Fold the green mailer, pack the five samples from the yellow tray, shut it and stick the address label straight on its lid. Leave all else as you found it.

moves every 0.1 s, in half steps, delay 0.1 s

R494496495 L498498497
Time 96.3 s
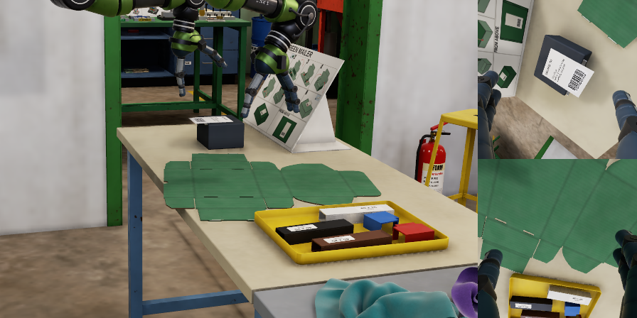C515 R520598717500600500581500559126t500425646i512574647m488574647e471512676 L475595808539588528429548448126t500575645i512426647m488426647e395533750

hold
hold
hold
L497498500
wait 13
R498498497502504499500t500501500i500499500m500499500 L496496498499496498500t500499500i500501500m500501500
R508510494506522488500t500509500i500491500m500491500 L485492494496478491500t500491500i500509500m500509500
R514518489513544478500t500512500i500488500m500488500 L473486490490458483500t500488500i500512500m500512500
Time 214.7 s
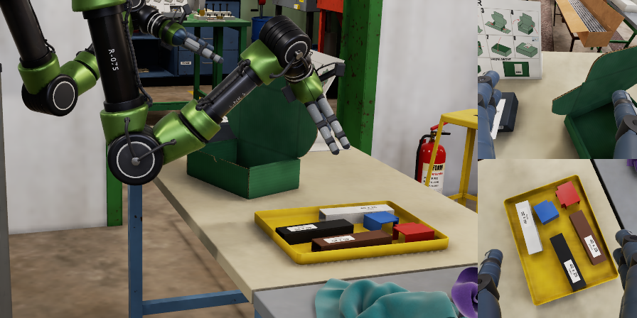C515 R548594636550586504507500400126t500425646i512574647m488574647e453598606 L483574773586547520523500403126t500575646i512426647m488426647e388592718

R510508503503512508500t500508500i500492500m500492500 L496510498t500492500i500508500m500508500
R530524510507534520500t500512500i500488500m500488500 L492528496t500488500i500512500m500512500
R550538517511556532500t500510499i500490499m500490499 L489546496t500490499i500510499m500510499
R560546520515568536500t500509499i500490499m500490499 L488556494t500491499i500510499m500510499
R563548521515570536500t500510499i500489499m500489499 L487558492t500490499i500511499m500511499
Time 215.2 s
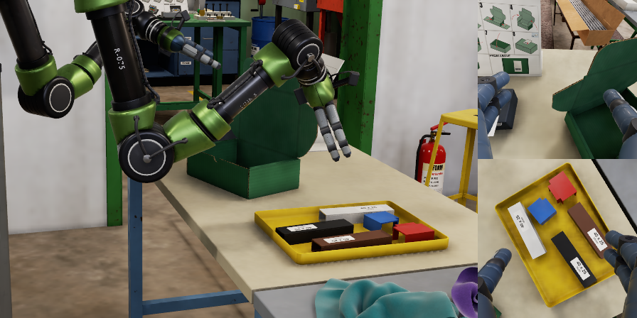C515 R553599638538592498485504401108t500437646i512561647m488561647e458597608 L482580773586547520523500403108t500563646i512439647m488439647e386593716

R562548519515572534500t500511500i500488500m500488500 L487558492t500489500i500512500m500512500
R562548519516572531500t500511500i500488500m500487500 L486556491t500489500i500512500m500513500
R562548519516574528500t500511500i500494500m500494500 L487556492t500488500i500513500m500513500
R563548518515576526500t500504500i500495500m500495500 L490546493498500501500t500489500i500512500m500512500
R563550518515576524500t500504500i500496500m500496500 L492528496t500488500i500512500m500512500
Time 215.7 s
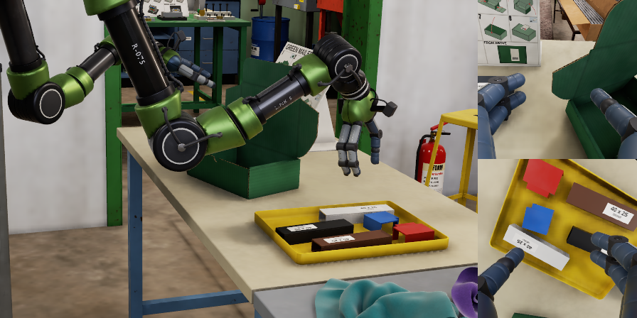C515 R568611643508600496430503429075t500454646i512546646m488546646e474591613 L479593771586547520523500403068t500544646i512459646m488459646e381596709

R554540515512562516500t500504500i500495500m500495500 Lt500488500i500512500m500512500
R532524509507538510500t500503500i500498500m500498500 Lt500488500i500512500m500512500
Rt500506499i500495500m500495500 Lt500488500i500510500m500510500
Rt500500499i500500501m500501500 Lt500494499i500504500m500504500
R496498498500500497500t500499500i500501500m500501500 Lt500497500i500502500m500502500
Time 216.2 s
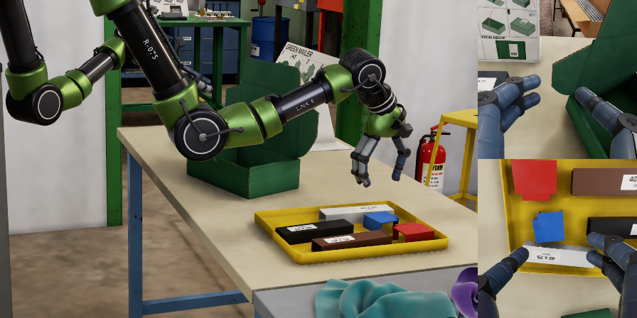C515 R575617645499600500413499451065t500459645i512541647m488540646e481588615 L479595771586547520523500403036t500527646i512474647m488474646e381596709

Lt500495498i500503499m500503499
Lt500488497i500509498m500509498
Lt500497500i500502500m500502500
Rt500485500i500488500m500488500 Lt500503501i500498501m500498501
Li500497501
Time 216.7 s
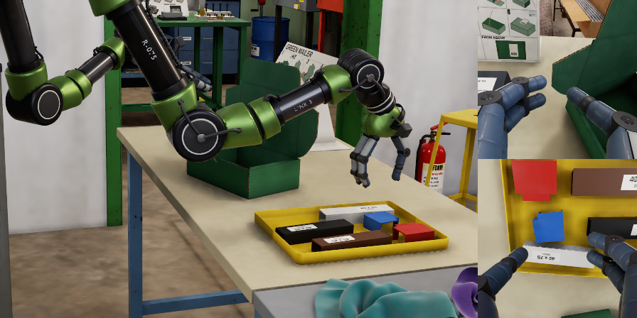C515 R575617645500600500413500451069t500456646i512542647m488542646e480588615 L479595771586547520523500403025t500521644i512479646m488479646e381596709

Rt500486500i500488500m500489500 Lt500503501m500498501
Ri500493500m500494500
Rt500497500
hold
hold
hold
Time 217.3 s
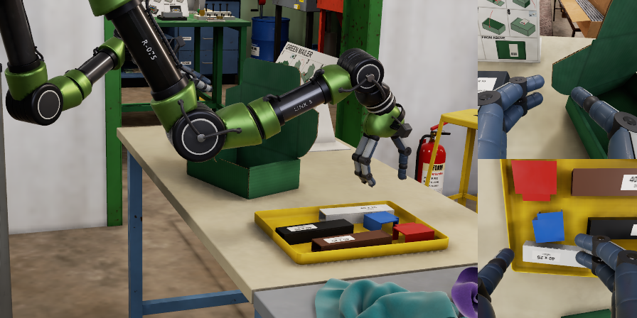C515 R575617645500600500413500451071t500440646i512528647m488528647e480588615 L479595771586547520523500403032t500525645i512477646m488476647e381596709

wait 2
R499532498
R500566497
R500590497
R502586496500498500500
R500570497
R499554498
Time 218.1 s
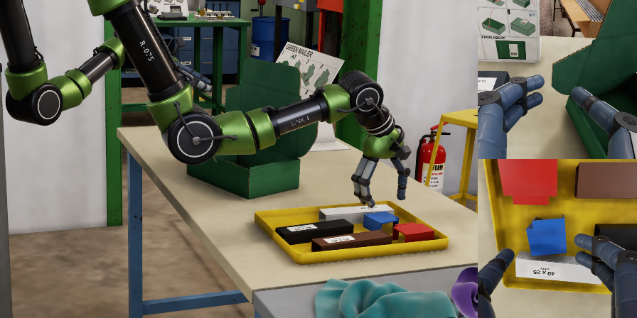C515 R575630645500600500413500451071t500440646i512528647m488528647e478590614 L479595771586547520523500403032t500525645i512477646m488476647e381596709

R496538498
R496526498
R492516496
R491508494
hold
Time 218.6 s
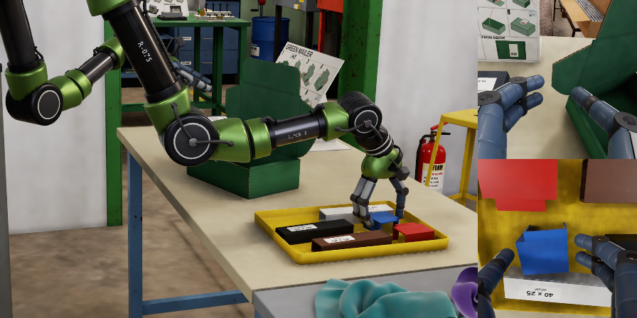C515 R575639644499600500413500450071t500440646i512528647m488528647e476591614 L479595771586547520523500403032t500525645i512477646m488476647e381596709

hold
R497498500
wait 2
Ri500496501m500496501
Ri500491498m500491498
Ri500491498m500491498
